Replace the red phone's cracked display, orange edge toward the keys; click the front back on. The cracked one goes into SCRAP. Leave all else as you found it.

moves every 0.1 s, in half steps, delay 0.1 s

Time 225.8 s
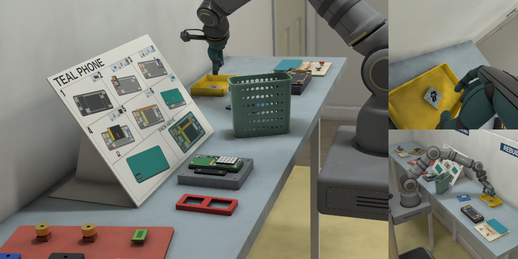C520 R510598624499600500516500599024t513514591i513564592m505536562e556527540

R552500390499544498500e535460443
R554502390499544498500
R553504392500544500500
R550514396501544498500
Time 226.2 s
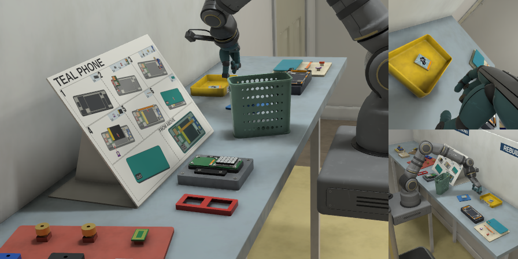C520 R520597605500600500542500591024t513514591i513564592m505536562e562519529

R545524405499540498500
R531538436499528498500
R515542469
R504534493
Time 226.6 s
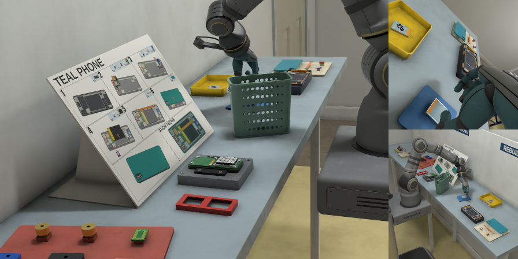C520 R528600588500600500562500578024t513514591i513564592m505536562e567515523

hold
R500506500
hold
hold
R500512500
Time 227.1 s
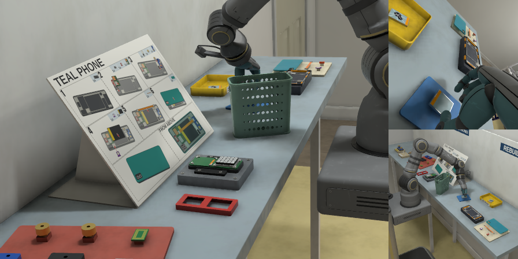C520 R528604587500600500564500577024t513514591i513564592m505536562e565516523

R499522502499500502500
R499528502
R499526502
R500516500
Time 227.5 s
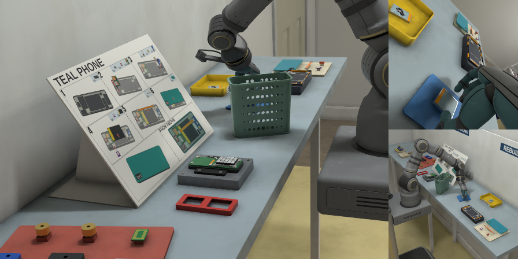C520 R528608587500600500564500577024t513514591i513564592m505536562e564517523

R500508500
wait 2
Rt501505500i501495500
hold
Ri501494500
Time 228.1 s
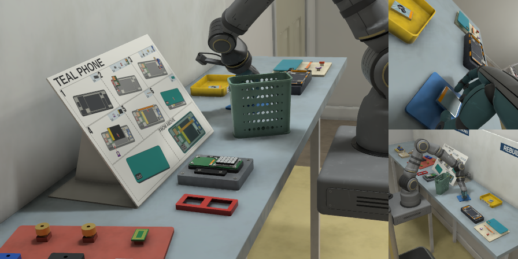C520 R528609587499600500564501577020t514517591i514562592m505536562e563517523

Rt500502500i501495500
Ri501495500
Ri500499500
Rt500500499i500498498m500500499
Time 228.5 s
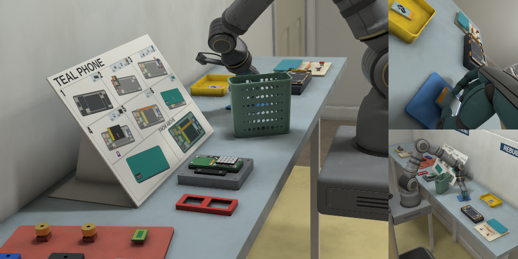C520 R528609587499600500564501577015t514519591i515557592m505536562e563517523

Rt500502499i500497498m500500498
Rm500500497
Rt500505499i500495499m500500497
Rt500505498i501494498m500500497
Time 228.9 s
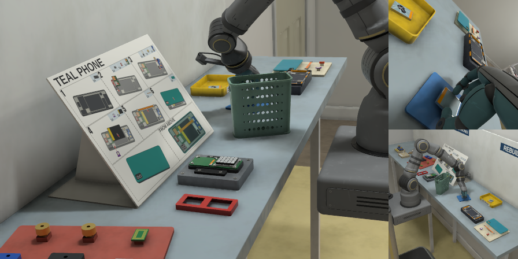C520 R528609587499600500564501577015t514519591i514557591m505537561e563517523

Rt500506498i501493498m500500497
Ri501492498
Rm500500497
R500496500
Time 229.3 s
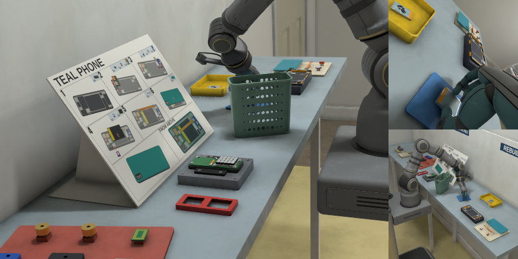C520 R528609587499600500564500577015t514519591i514557592m505537557e563517523

R500482500
R495456496500496500500i501492496m500501498
R487428486500490500500
R471416469500480500500
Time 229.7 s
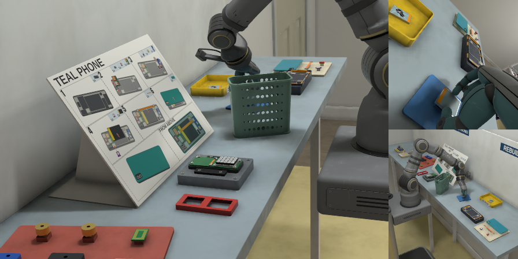C520 R528605587499600500563500577015t514519591i514557593m505537554e565516523

R454418450500470500500
R441428436500462500500
R438436431500458500500
R441444429499456498500
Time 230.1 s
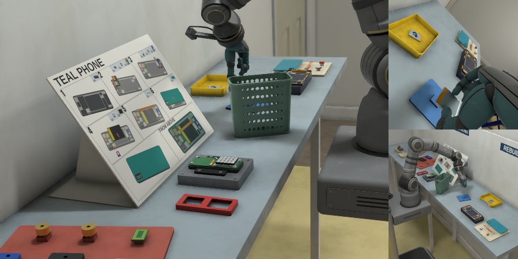C520 R521590578499600500549500587015t514519591i514557592m505538553e574512520

R443450430500456500500
R445454430500454500500
R449460432500456500500
R452464433500456500500
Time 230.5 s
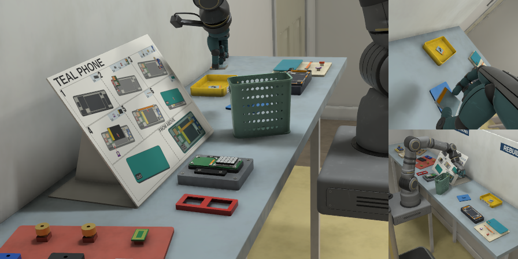C520 R510580565499600500523500597015t514519591i514557592m505538553e579511519

R455468431500456500500
R459472432500456500500
R463478433498456499500
R466484434498456499500
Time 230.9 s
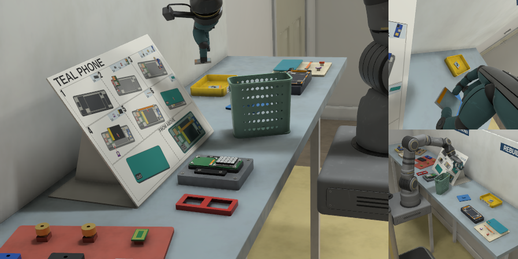C520 R501573553500600500494500600015t514519591i514557592m505538553e582510517

R470488437499456502500
R474492439499456502500
R478496440500456500500
R479500442500456500500
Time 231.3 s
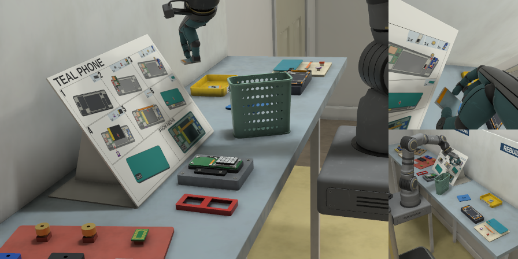C520 R496570540500600500467500594015t514519591i514557592m505538553e585510517

R483504443500456500500
R487506444499456502500
R490510447498456499500
R491514450498454499500
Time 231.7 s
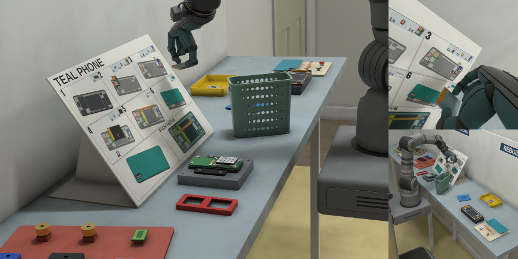C520 R492570530500600500441500581015t514519591i514557592m505538553e587509517

R495516451500454500500
R498518454499456502500
R502522457500456500500
R501522459500456500500
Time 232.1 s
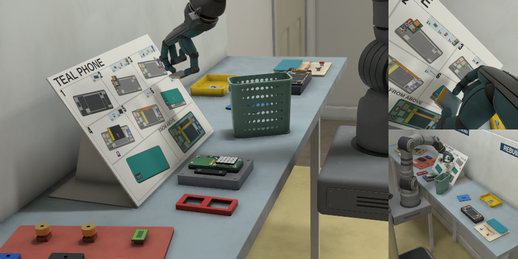C520 R491572520500600500421500561015t514519591i514557592m505538553e590509518

R503524461500456500500
R503524461498456499500
R503524461498456499500
R505524462500456500500
